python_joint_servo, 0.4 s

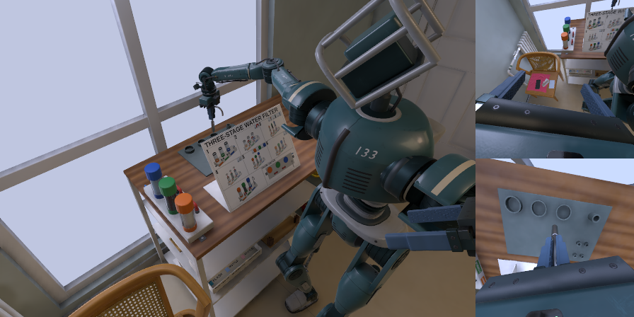R joints 89 111 -100 66 -86 80 12, 151 -751 165, 0 -1 -100, -84 -54 0, 7. L joints 90 102 -36 130 -36 77 -40, 261 249 515, 42 -68 -60, -90 -22 -38, 110. Torso joints 451. Base. Camera 602 356 882, -36 -68 -64, -87 50 -4
right.servo_j([1.561, 1.939, -1.751, 1.157, -1.493, 1.394, 0.207])
right.gripper.move(0.007)
left.servo_j([1.579, 1.772, -0.629, 2.266, -0.628, 1.339, -0.705])
left.gripper.move(0.110)
torso.move(0.451)
base.move(0.000, 0.000, 0.000)

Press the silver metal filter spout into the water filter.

right.servo_j([1.577, 1.812, -1.735, 1.252, -1.516, 1.420, 0.108])
right.gripper.move(0.000)
left.servo_j([1.578, 1.763, -0.622, 2.260, -0.630, 1.345, -0.697])
torso.move(0.449)
